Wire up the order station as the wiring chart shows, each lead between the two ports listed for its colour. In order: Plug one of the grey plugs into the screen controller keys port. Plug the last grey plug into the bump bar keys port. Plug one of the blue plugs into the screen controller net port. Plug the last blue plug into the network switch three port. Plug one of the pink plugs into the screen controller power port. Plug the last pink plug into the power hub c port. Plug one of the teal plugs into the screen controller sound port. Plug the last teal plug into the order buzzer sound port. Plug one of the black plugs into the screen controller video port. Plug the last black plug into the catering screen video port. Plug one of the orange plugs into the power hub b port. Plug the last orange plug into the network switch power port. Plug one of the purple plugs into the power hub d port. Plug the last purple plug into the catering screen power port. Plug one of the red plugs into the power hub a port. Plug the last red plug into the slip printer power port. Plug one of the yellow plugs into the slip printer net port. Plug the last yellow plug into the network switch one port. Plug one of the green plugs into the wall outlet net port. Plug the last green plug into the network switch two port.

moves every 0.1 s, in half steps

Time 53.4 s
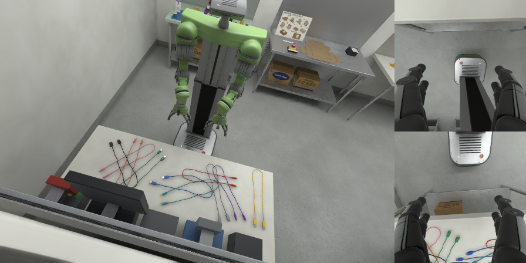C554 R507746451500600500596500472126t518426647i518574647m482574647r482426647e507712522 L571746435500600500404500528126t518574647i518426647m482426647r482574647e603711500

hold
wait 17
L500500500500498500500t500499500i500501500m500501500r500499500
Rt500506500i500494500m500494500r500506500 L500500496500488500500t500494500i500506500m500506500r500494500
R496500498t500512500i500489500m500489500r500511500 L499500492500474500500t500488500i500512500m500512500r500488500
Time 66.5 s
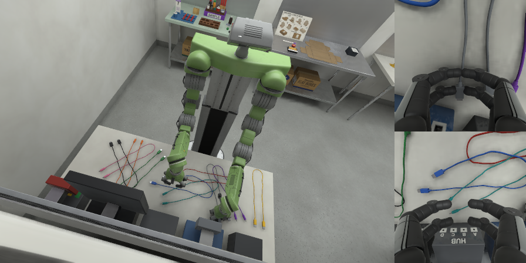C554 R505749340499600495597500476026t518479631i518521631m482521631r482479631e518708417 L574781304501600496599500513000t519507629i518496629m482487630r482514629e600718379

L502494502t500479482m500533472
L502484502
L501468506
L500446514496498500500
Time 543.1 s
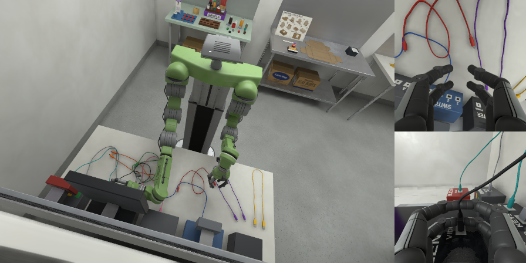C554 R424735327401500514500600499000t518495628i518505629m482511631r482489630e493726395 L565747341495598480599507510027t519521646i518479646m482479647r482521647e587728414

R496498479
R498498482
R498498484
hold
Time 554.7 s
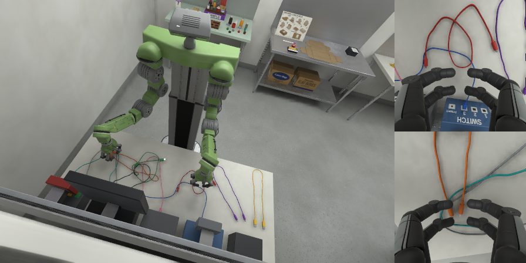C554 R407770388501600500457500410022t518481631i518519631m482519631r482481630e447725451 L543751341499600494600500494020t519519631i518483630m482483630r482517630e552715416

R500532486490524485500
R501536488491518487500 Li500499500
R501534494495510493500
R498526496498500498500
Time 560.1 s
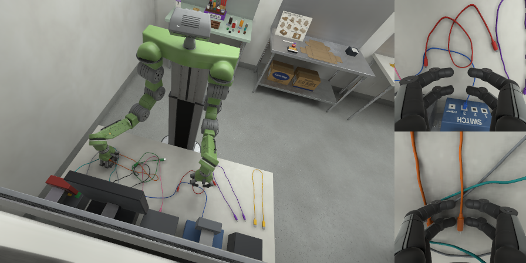C554 R404781381507600497463500407013t518486630i518515631m482515630r482485631e443730446 L543751341499600494600500494023t519520631i518481630m482481631r482519630e552715416

Ri500495500m500495500r500505500
Rt500503500i500495500m500495500r500505500
Rt500503500i500495500m500501500r500500499
Rt500504500i500495500m500501500r500500499
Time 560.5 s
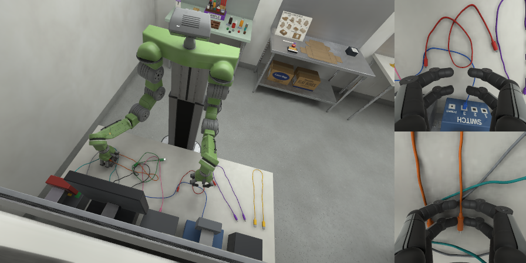C554 R404781381507600497463500407005t518489631i518510631m482513631r482488631e443730446 L543751341499600494600500494023t519520631i518481630m482481631r482519630e552715416

Rt500504500i500495499
Rt500504500i500494500
Rt500504500i500494500
Rt500504499i500494499
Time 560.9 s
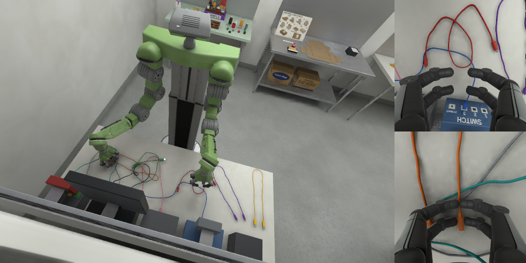C554 R404781381507600497463500407000t518491632i518506632m482514631r482487630e443730446 L543751341499600494600500494023t519520631i518481630m482481631r482519630e552715416

Rt500505496i500491494m500492496r500507496
Rt500515489i500478482m500478486r500521487
Rt500522480i500468468m500469474r500531475
Rt500524478i500466464m500468471r500532472
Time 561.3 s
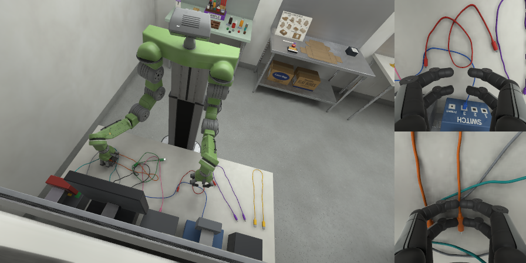C554 R405781381507600497463500407000t518492631i518506632m482511629r482489629e443730446 L543751341499600494600500494023t519520631i518481630m482481631r482519630e552715416

Ri500466465m500469473
Rr500532473
Rt501523480i500467467
hold
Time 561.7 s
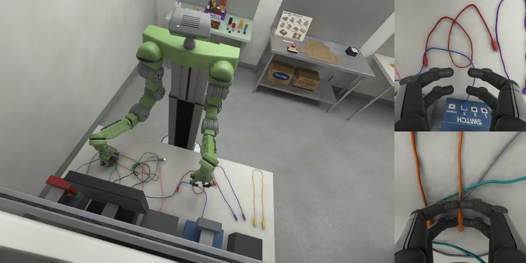C554 R404781381507600497463500407000t518492630i518506631m482511629r482489629e443730446 L543751341499600494600500494023t519520631i518481630m482481631r482519630e553715416

hold
hold
R502496502
R504486502502498502500
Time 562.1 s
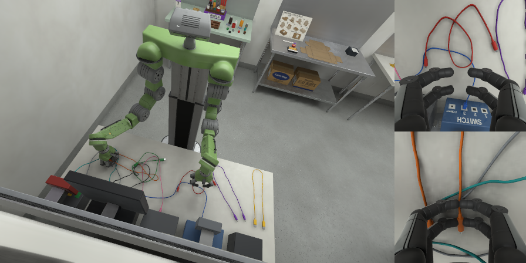C554 R405781381507600497463500407000t519492630i518506631m482510629r482489629e443730446 L543751341499600494600500494023t519520631i518481630m482481631r482519630e552715416

R506474501503496508500
R512460499505494513500
R514450500504492517500
R514454502504492515500
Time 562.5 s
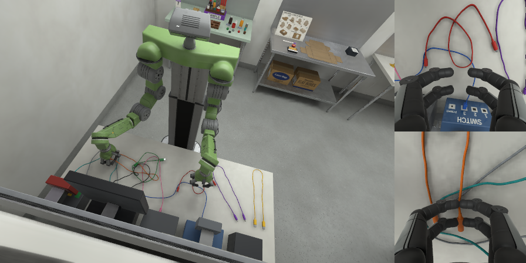C554 R406773381499600500467499405000t519492630i518506631m482510629r482489629e445727446 L543751341499600494600500494023t519520631i518481630m482481631r482519630e552715416

R510466501505494511500
R504482500
hold
hold
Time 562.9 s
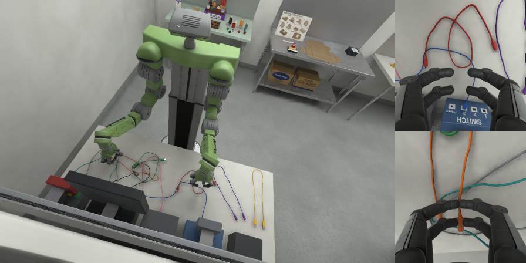C554 R407769381494600502470500405000t519492630i518506631m482511629r482489629e446725446 L543751341499600494600500494023t519520631i518481630m482481631r482519630e552715416

hold
hold
R510486501501490506500
R520470500503474512500e517482506 Le500502498
